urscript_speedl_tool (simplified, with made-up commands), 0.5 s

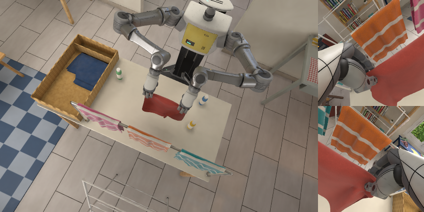R 58 1045 464, -1 100 -2, -39 -2 -92, 3, tips 18 43 133, 25 63 135, 7 63 135, -11 59 132. L 241 1046 385, -2 100 -2, 39 2 92, 4, tips 18 -44 132, 25 -64 135, 6 -65 135, -11 -61 132. Base. Camera 2218, 10 93 34, 99 -10 0

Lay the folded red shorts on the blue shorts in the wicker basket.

right: speedl(in_tool([-0.001, 0.000, 0.000, 0.00, 0.00, 0.00]), a=5)
right: rq_move(255)
right: set_thumb([0.000, 0.000, 0.000])
right: set_index([0.000, 0.000, 0.000])
right: set_middle([0.000, 0.000, 0.000])
right: set_ring([0.000, 0.000, 0.000])
left: speedl(in_tool([0.001, 0.000, 0.000, 0.00, 0.00, 0.00]), a=5)
left: rq_move(255)
left: set_thumb([0.000, 0.000, 0.000])
left: set_index([0.000, 0.000, 0.000])
left: set_middle([0.000, 0.000, 0.000])
left: set_ring([0.000, 0.000, 0.000])
set_base([-0.004, -0.120, 0.000])
